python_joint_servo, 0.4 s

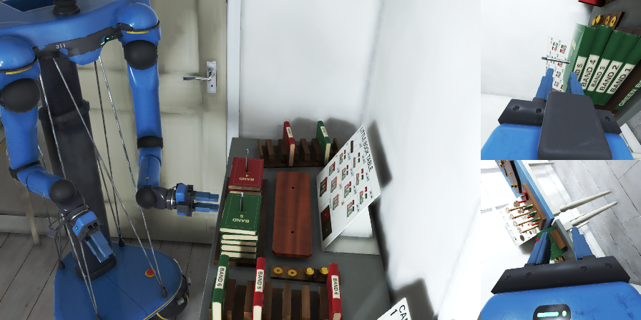R joints 4 -29 140 4 -57 -95, 429 -228 157, 81 0 -58, -58 0 -81, 43. L joints -40 -6 101 -88 -77 -6, 504 143 172, 80 60 -1, -1 0 -100, 31. Torso joints 620. Base. Camera 1417 -731 1209, -56 61 -57, 73 69 2
right.servo_j([0.075, -0.500, 2.437, 0.075, -0.993, -1.655])
right.gripper.move(0.043)
left.servo_j([-0.700, -0.099, 1.770, -1.541, -1.349, -0.113])
left.gripper.move(0.031)
torso.move(0.620)
base.move(0.000, 0.000, 0.000)

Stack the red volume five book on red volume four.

right.servo_j([0.076, -0.499, 2.437, 0.076, -0.994, -1.656])
left.servo_j([-0.525, -0.180, 2.159, -1.191, -1.078, -0.582])
left.gripper.move(0.043)
